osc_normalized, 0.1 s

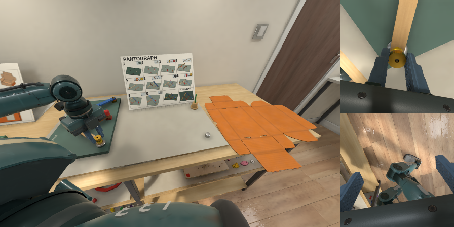R 248 -431 112, 0 0 -100, -84 -55 0, 110. L 258 413 72, 0 0 -100, 99 -11 0, 24. Base. Camera 108 34 423, 72 31 -63, 40 -92 0

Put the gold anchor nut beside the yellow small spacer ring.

[0.000, 0.000, 0.000, 0.000, 0.000, 0.000, -1.00, 0.000, 0.000, 0.000, 0.000, 0.000, -0.341, 0.73, 0.000, 0.000, 0.000]
